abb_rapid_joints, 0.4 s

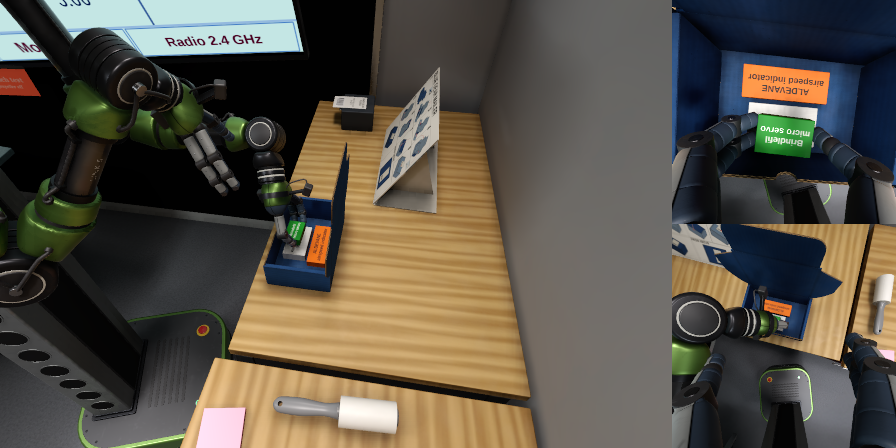R joints -19 0 142 31 -103 118, 438 -60 332, 42 0 -91, 0 -100 0, 126, tips 0 -75 146, 12 74 147, -12 74 147. L joints -19 11 82 41 -79 81, 545 -12 64, 27 -10 -96, -32 -95 0, 55, tips 0 37 145, 12 -34 146, -12 -35 146. Torso joints 780. Base. Camera 533 -634 750, 12 67 -73, 98 -18 0
T_ROB_R: MoveAbsJ [-19.1,-0.1,142.5,31.0,-103.4,117.9], vmax, fine, tool0;
T_ROB_R: g_MoveTo 126.1;
T_ROB_R: Set_thumb [0.0,-74.7,145.7];
T_ROB_R: Set_index [11.5,74.0,146.8];
T_ROB_R: Set_middle [-11.5,73.8,146.8];
T_ROB_L: MoveAbsJ [-18.7,10.5,82.2,41.0,-79.3,80.8], vmax, fine, tool0;
T_ROB_L: g_MoveTo 55.1;
T_ROB_L: Set_thumb [0.0,37.4,145.1];
T_ROB_L: Set_index [11.5,-34.4,146.4];
T_ROB_L: Set_middle [-11.5,-35.3,146.3];
Set_torso [779.7];
Set_base [0.0,0.0,0.0];

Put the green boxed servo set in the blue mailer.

T_ROB_R: Set_thumb [0.0,-74.9,145.6];
T_ROB_R: Set_index [11.5,74.2,147.1];
T_ROB_R: Set_middle [-11.5,74.1,147.2];
T_ROB_L: MoveAbsJ [-18.7,10.7,78.9,41.5,-76.8,78.6], vmax, fine, tool0;
T_ROB_L: g_MoveTo 40.2;
T_ROB_L: Set_thumb [0.0,29.6,144.2];
T_ROB_L: Set_index [11.5,-26.4,145.4];
T_ROB_L: Set_middle [-11.5,-28.4,145.4];
Set_base [-0.2,-0.1,0.0];
